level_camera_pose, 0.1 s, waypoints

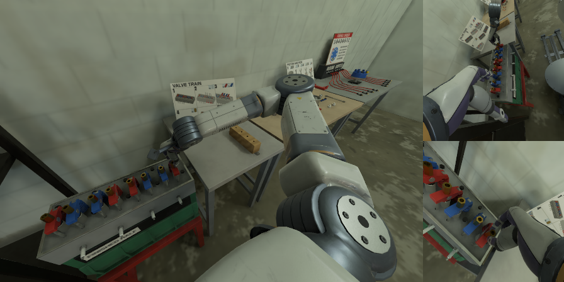R -153 429 372, 0 100 -1, -73 1 68, 4, tips 14 33 124, 16 59 126, 7 45 63, -10 42 56, -22 42 51. L -449 230 9, 0 100 1, -50 0 -87, 96, tips 15 12 123, 21 -106 124, 4 -106 125, -13 -107 122, -28 -104 102. Base. Head -40 40. Camera 550, 0 65 76, 100 0 0
R462607343500600499427501568004t500500500i500500500m500500500r500500500l500500500 L388558252500600501450500413096t500500500i500500500m500500500r500500500l500500500 B500500500 E500500

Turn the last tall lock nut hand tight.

R462607343500600500464500593000t503514495i503483494r501499501l501499500 E501500
